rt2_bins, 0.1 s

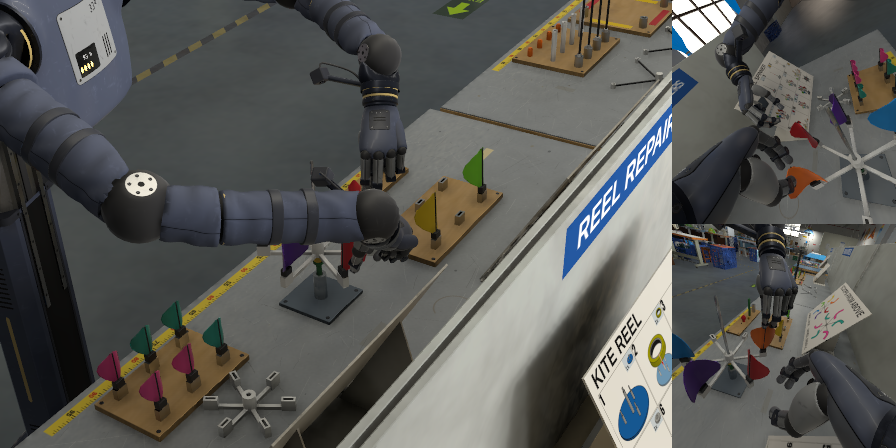R 574 -45 209, -40 15 -90, 34 94 0, 33, tips 15 23 124, 24 70 125, 6 70 125, -10 40 66, -21 39 59. L 536 120 233, 0 -6 -100, -30 95 -5, 15, tips 15 -32 124, 24 -62 125, 6 -62 125, -10 -40 66, -21 -39 59. Base. Camera 983 -1290 1139, -29 78 -55, 95 31 -5

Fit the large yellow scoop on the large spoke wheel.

0 128 128 128 128 128 128 167 128 128 128 128 128 128 128 128 128 128 128 128 128 128 128 131 136 132 130 128 140 217 128 131 129 129 128 129 128 126 129 129 128 129 128 128 128 128 128 128
